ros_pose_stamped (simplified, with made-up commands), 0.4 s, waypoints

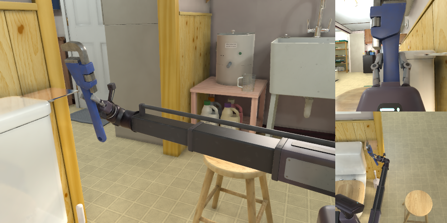R 104 938 889, -78 4 63, 5 100 0, 34. Camera -566 349 1120, 86 38 -32, 40 -92 -3
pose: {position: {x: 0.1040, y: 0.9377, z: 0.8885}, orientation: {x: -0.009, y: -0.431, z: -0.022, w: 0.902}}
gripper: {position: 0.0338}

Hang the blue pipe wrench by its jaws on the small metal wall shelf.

pose: {position: {x: 0.1035, y: 0.9371, z: 0.7846}, orientation: {x: -0.009, y: -0.421, z: -0.022, w: 0.907}}
gripper: {position: 0.0004}
